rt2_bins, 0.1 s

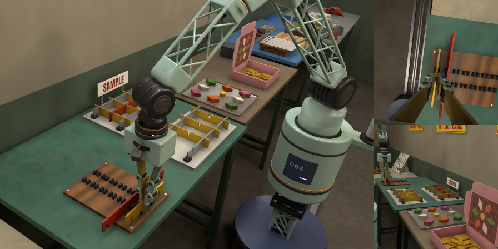R 793 -334 877, 0 0 -100, 0 -100 0, 5. Base. Camera 1462 109 1635, -76 -39 -52, -51 85 12

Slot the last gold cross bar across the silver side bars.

0 128 128 132 128 128 128 255 128 128 128
